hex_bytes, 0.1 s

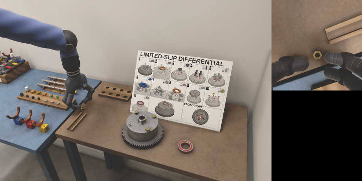R -313 698 901, 0 100 1, -74 1 -68, 26, tips 0 -25 159, 15 23 160, -15 24 160. Base. Camera 1524, -3 57 82, 100 6 0

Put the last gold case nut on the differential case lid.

8037FF84D7FC8057DFD49800800800800800800800800800800800800
